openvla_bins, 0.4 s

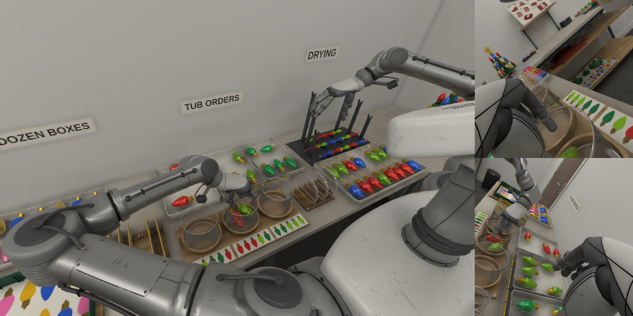R 341 -154 803, -19 78 60, -98 -10 -18, 104, tips 9 -10 133, 25 112 135, 7 113 135, -11 113 131. L 23 161 754, 22 74 64, -96 28 0, 27, tips 14 -21 134, 16 -80 135, 7 -47 73, -11 -45 65. Base. Camera 685, 2 -78 -62

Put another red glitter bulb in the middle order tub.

128 128 128 128 128 128 255 128 128 128 128 128 128 128 128 128 128 128 128 115 92 104 118 90 152 67 128 128 128 128 127 128 128 127 131 128 129 132 128 128 128
